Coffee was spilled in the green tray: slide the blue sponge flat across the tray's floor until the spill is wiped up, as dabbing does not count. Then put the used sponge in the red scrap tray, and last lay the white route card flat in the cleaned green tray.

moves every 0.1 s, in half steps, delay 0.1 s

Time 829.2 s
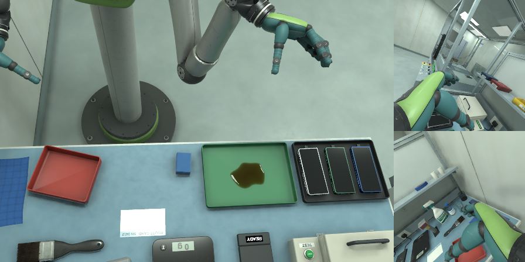C564 R412683350566545440431507428096t515488623i521606624m504606625r487607622l472604602e347724424 L571658365520532407403521487096t515512623i521394624m504394625r487393622l472396602e517731409

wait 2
Li501500500r500511501l500502501
Li502500500m501500500r500542494l502524507
Li502500500m502500500r502563467l506554496
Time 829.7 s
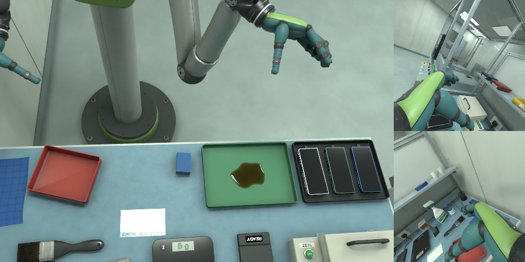C564 R412683350566545440431507428096t515488623i521606624m504606625r487607622l472604602e347724424 L571658365520532407403521487096t515512623i521394624m504394625r487396622l472396603e517731409

Lr503550448l507561468
Lr502523457l505538455
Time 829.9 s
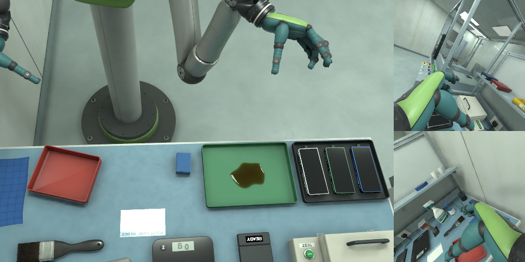C564 R412683350566545440431507428096t515488623i521606624m504606625r487607622l472604602e347724424 L571658365520532407403521487096t515512623i523395624m505394625r488438613l474424609e517731409

Ll501511465
Ll500500486
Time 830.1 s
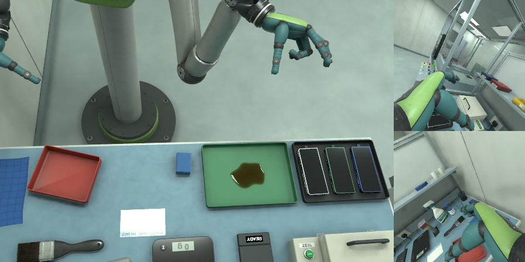C564 R412683350566545440431507428096t515488623i521606624m504606625r487607622l472604602e347724424 L571658365520532407403521487096t515512623i523394624m506394625r490460575l479462577e517731409

Li500502501r500499495l500499494
L492512498503500501500t500494501i500509501m500506500e509510516
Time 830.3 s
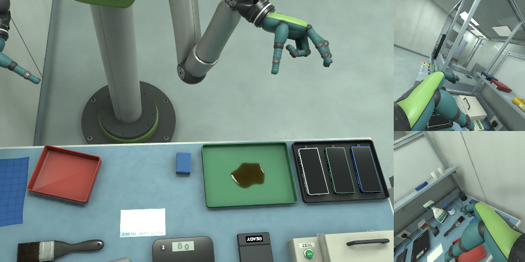C564 R412683350566545440431507428096t515488623i521606624m504606625r487607622l472604602e347724424 L571658365520532407403521487096t515512623i523394624m506394625r490461570l478462563e517731409

L479532491508500502500t500489501i500514501m500512500e514524536
L464554486514500504500t500489501m500512500e502532547
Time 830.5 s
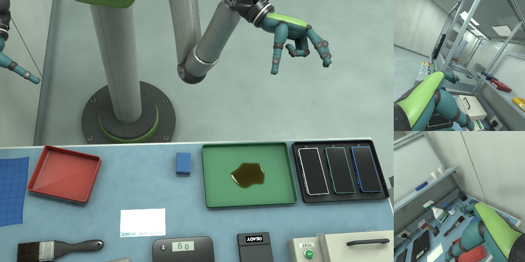C564 R412683350566545440431507428096t515488623i521606624m504606625r487607622l472604602e347724424 L571659365520533408403521487096t515511623i523398625m506395625r490460567l478461561e517732411

L452570481517502506500t500494500i501503500m500505500e499536558
L446582478521502509500t500495500i501501500m500505500e511536567
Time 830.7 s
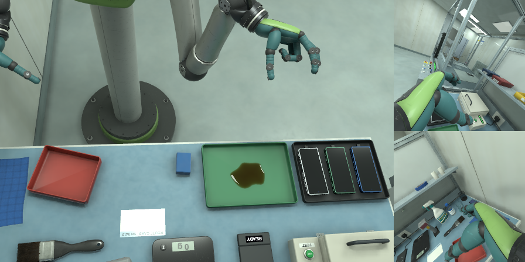C564 R412683350566545440431507428096t515488623i521606624m504606625r487607622l472604602e347724424 L567665364519538409403520488081t515502624i523408626m506404625r490460566l478461560e518736416

L449582479521502509500t500492501i500504500r500500499l501500499e507528560
L446584478521502509500t500498500i500501500m500502500r501500500l501500500e490524550
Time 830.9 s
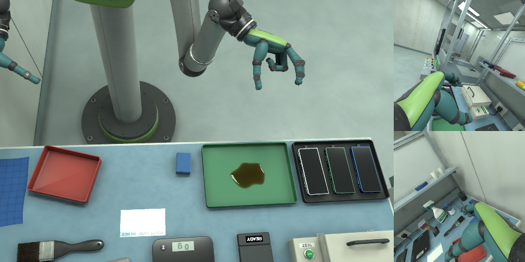C564 R412683350566545440431507428096t515488623i521606624m504606625r487607622l472604602e347724424 L561674361518545412402518490078t515500624i524408626m506406625r490460566l478461560e519740423

L444584479521502509500t500493500i500502500m500503500r500500499l500500499e498520545
L446584478523502508500t500502500i500499500m501500500r500500501l500499500e495516540
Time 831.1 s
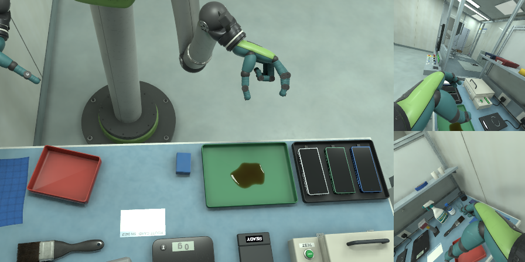C564 R412683350566545440431507428096t515488623i521606624m504606625r487607622l472604602e347724424 L553686359515554417402515492071t515496625i524410626m506409625r490460566l479461560e518744432

L449582479523502508500t500502500l500499500e503512533
L443584478521502509500m500499500e504508530
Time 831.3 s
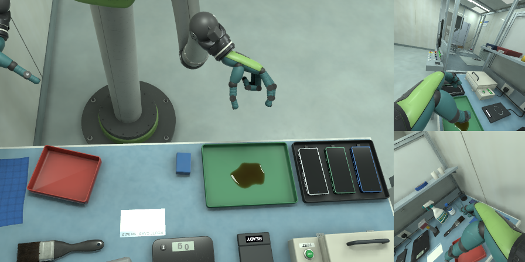C564 R412683350566545440431507428096t515488623i521606624m504606625r487607622l472604602e347724424 L549693357514559421401514493069t515494625i524410626m506410625r490460566l479461559e518744434

L446584478521502509500e490510522
L446586478523502508500l500501500e470510515
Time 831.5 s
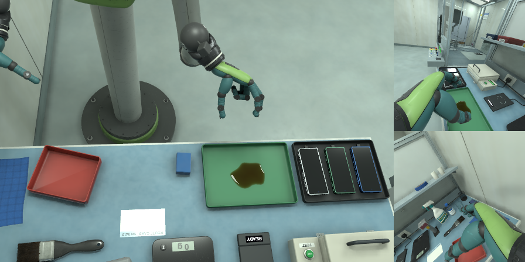C564 R412683350566545440431507428096t515488623i521606624m504606625r487607622l472604602e347724424 L543702355512565425401512494072t515496625i524410626m507409625r490460567l479460559e518745437

L446582478520502507500e465510511
L446584478521502509500e464508509
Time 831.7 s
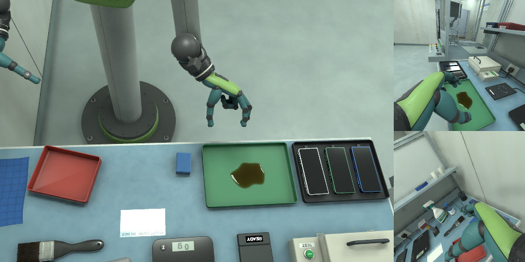C564 R412683350566545440431507428096t515488623i521606624m504606625r487607622l472604602e347724424 L537712353509572431401509496072t515497625i524410626m506409625r490460567l479461560e515746439

L446584478521502509500e464506505
L446582478520502507500e466504501
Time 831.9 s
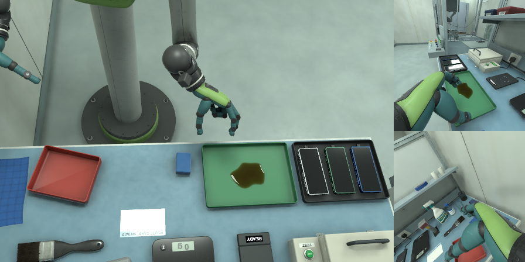C564 R412683350566545440431507428096t515488623i521606624m504606625r487607622l472604602e347724424 L531721350507577437400506497072t515497625i524410626m506409625r490460567l478461560e511747440

L446582478520502507500e465502499
L452572481518500508500e469500495
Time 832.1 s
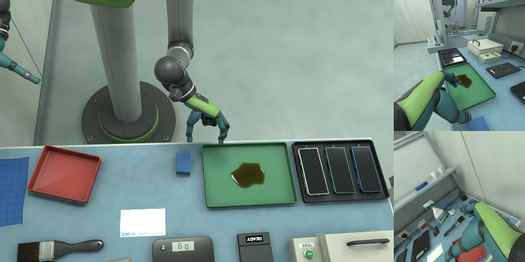C564 R412683350566545440431507428096t515488623i521606624m504606625r487607622l472604602e347724424 L524731348504582443400504498072t515497625i524410626m506409625r490460567l478461560e507748440

L461556485515500505500
L476536491509502504500
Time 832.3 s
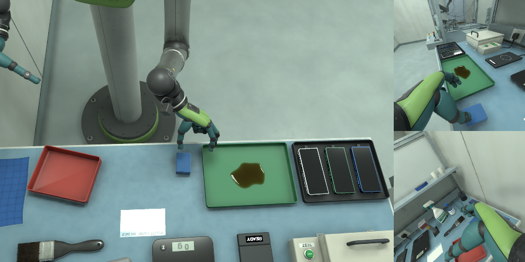C564 R412683350566545440431507428096t515488623i521606624m504606625r487607622l472604602e347724424 L519739346502586449400501498073t515497625i524410626m506409625r490460567l478461560e504748440

L490516494
hold
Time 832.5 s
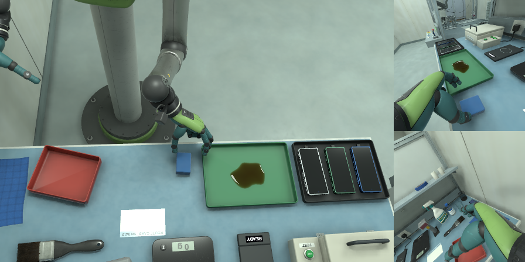C564 R412683350566545440431507428096t515488623i521606624m504606625r487607622l472604602e347724424 L516744345501588453400500499073t515497625i524410626m506409625r490460567l478461560e502748440

hold
L499502498m500501500
L488518486t500495500i500505500m500506500
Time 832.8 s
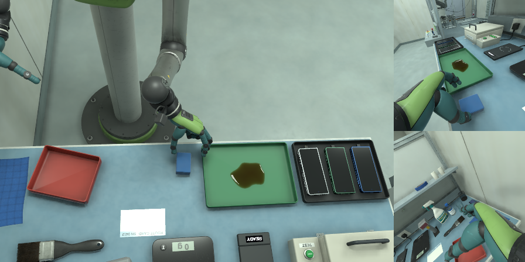C564 R412683350566545440431507428096t515488623i521606624m504606625r487607622l472604602e347724424 L515744345500588453400500499073t515497625i524410626m506409625r490460567l478461560e502748439

L478536474t500489500i500511500m500512500
L480546474i500511500m500512500
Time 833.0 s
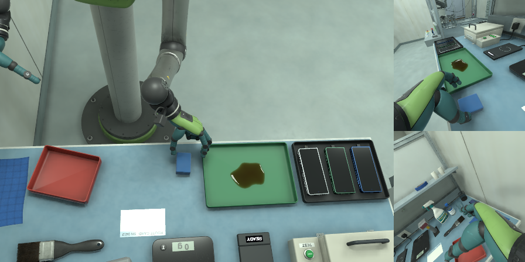C564 R412683350566545440431507428096t515488623i521606624m504606625r487607622l472604602e347724424 L515745344500588453400500499070t515496625i524411626m506411625r490460567l478461560e501748439

L493544483t500490500i500511500m500512500
L499526494t500490500i500512500m500512500
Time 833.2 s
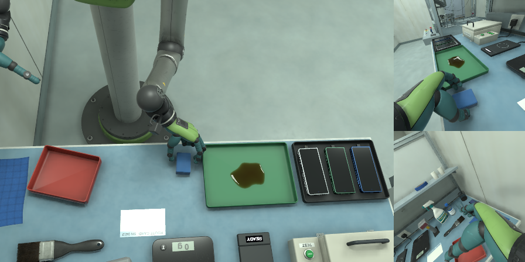C564 R412683350566545440431507428096t515488623i521606624m504606625r487607622l472604602e347724424 L512751341500588453400500499054t515488625i524419626m506420625r490460567l478461560e499748439

L499508498t500491500i500506500m500505500
Lt500492500i500506500m500505500
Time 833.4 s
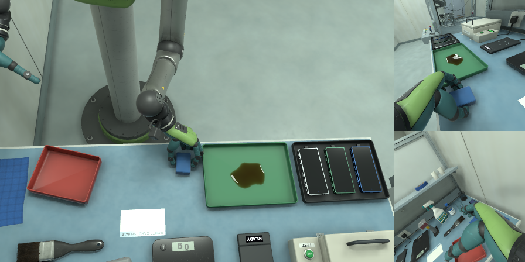C564 R412683350566545440431507428096t515488623i521606624m504606625r487607622l472604602e347724424 L512754340500588453400500499042t515483625i524426626m506426626r490460567l478461560e499748440

Lt500496500m500504500
Lt500499499i500502499m500502499
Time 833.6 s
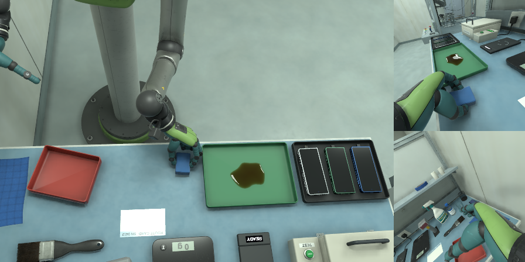C564 R412683350566545440431507428096t515488623i521606624m504606625r487607622l472604602e347724424 L512754340500588453400500499037t515479625i524428626m506428626r490460567l478461560e499748440

Lt500493499i499505499m500504499r500500498l501500499
Lt501488498i499507499m500506498r500500497l501500497
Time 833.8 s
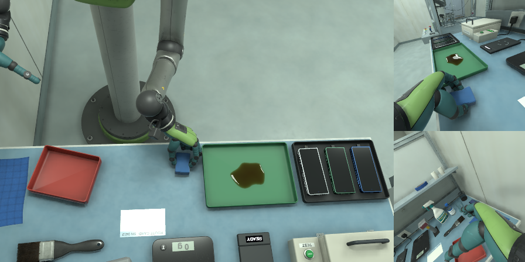C564 R412683350566545440431507428096t515488623i521606624m504606625r487607622l472604602e347724424 L512754340500588453400500499035t515479625i524430625m506429625r490460567l478461560e499748440

Lr500500497
Lr500500497l501500497
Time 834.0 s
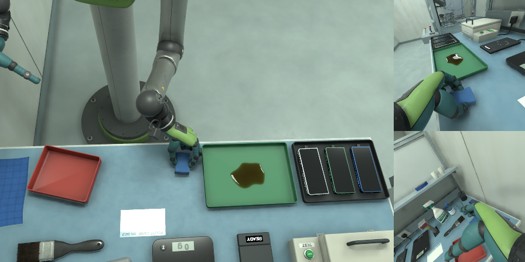C564 R412683350566545440431507428096t515488623i521606624m504606625r487607622l472604602e347724424 L512754340500588453400500499028t515475624i523433625m506431625r490460564l479461558e499748440

Li500504499m500505499r500500497l501499497
Lt500496499i500503499m500504499r500500497
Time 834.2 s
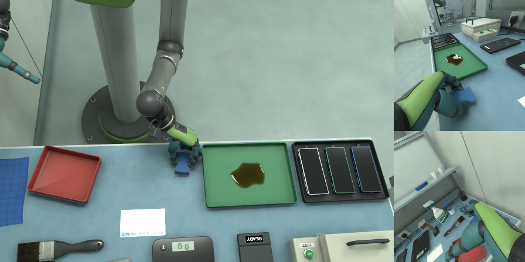C564 R412683350566545440431507428096t515488623i521606624m504606625r487607622l472604602e347724424 L512754340500588453400500499025t516473624i523434625m506432625r490460563l479461556e499748440

Lt500497500m500503500r500500497l500499498
Lt500498500i500501500m500502500r500499498
Lt500498500r500499500l500500501
